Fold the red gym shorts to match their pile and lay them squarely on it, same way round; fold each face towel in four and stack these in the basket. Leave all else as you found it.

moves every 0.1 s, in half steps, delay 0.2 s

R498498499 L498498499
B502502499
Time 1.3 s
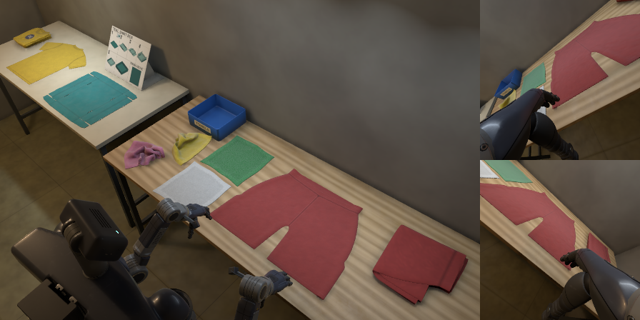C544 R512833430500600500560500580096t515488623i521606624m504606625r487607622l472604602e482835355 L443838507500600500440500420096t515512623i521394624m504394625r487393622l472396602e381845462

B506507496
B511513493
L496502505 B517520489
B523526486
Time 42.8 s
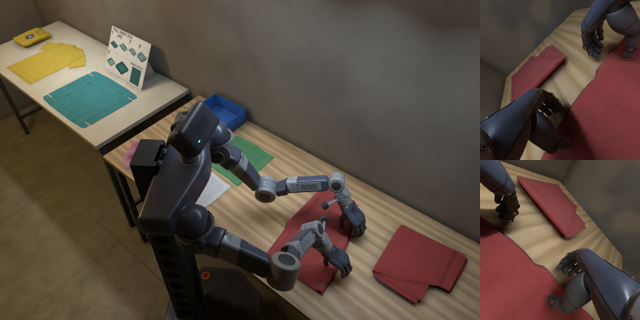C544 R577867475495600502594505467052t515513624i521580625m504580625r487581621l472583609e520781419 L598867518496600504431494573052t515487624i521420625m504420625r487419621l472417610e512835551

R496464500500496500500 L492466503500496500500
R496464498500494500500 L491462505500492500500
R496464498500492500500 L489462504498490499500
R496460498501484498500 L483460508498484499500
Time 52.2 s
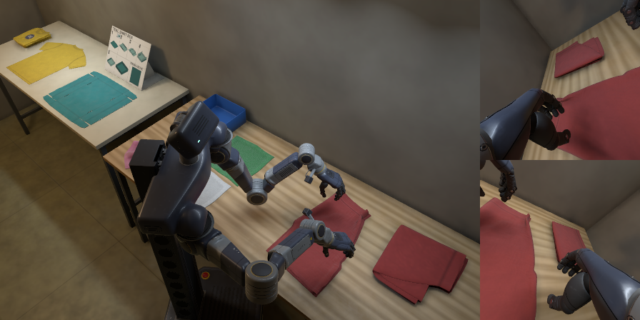C544 R573833469500600500595500531052t515513624i521580625m504580625r487581621l472583609e504760399 L582838542501600499405501530028t515475624i521432626m504431625r487431622l472427609e503841554

L541516516499516497500t500497500i500502500m500503500l500504500
L543518517498518495500t500498499i500503499m500501500
L544520515498520495500t501492498i500505499m500502500
L542524514497520497500t500498499i500501499m500500501
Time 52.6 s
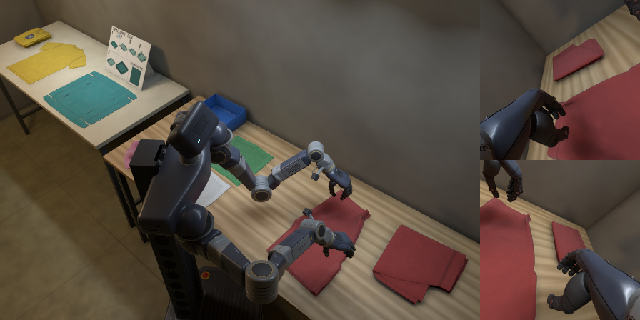C544 R573833469500600500595500531052t515513624i521581625m504580625r487581621l472583609e504760399 L591842545503600498409503542019t515471624i521437625m504436625r487436622l472434609e507838557

L542526514497522497500t500495499i500502500m500501500
L537526514498522495500t499503501i500497501m500501500
L534526513498522495500
L531528509500522496500
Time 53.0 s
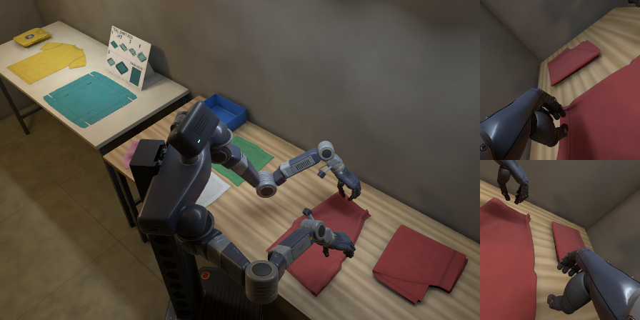C544 R573833470500600500595500531052t515513624i521580625m504580625r487581621l472583609e504760399 L601848548504600496418506557013t515466623i521439625m504436625r487436622l473434609e512834559

L527530508500522496500
L522530505497518497500
L517528506497514497500
L514528504497512497500
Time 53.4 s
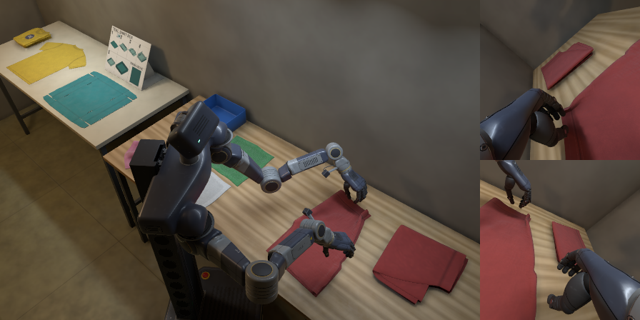C544 R573833470500600500595500531052t515513624i521580625m504580625r487581621l472583609e504760399 L608855550506600494428509569017t515469624i521437626m504437625r487436622l473434609e516830562

L512528503499510497500
L510528502499508497500
L506524501499508497500
L504522502498506499500
